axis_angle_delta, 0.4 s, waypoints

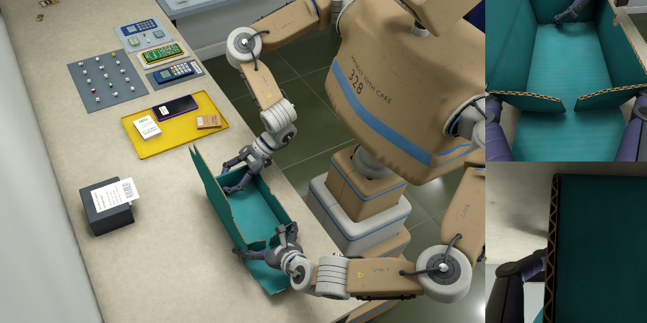R 450 -110 21, 76 4 -65, -3 100 2, 7, tips 0 -16 145, 0 8 143. L 433 97 41, 1 -82 -57, -100 -1 0, 126, tips 0 90 138, 0 -83 142. Base. Camera 747 568 1053, -29 -56 -78, -90 44 2

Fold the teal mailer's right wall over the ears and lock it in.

right position: -0.1 0.2 -1.1; rotation: 0.26 -0.92 0.29 3.7; gripper: 0.0; thumb: 0.0 0.7 -0.2; index: 0.0 -0.3 -0.1
left position: 0.1 -0.1 0.0; rotation: -0.13 0.50 -0.86 0.2; gripper: 12.6; thumb: 0.0 -0.2 0.1; index: 0.0 0.5 0.2
base: 0.0 0.0 0.0
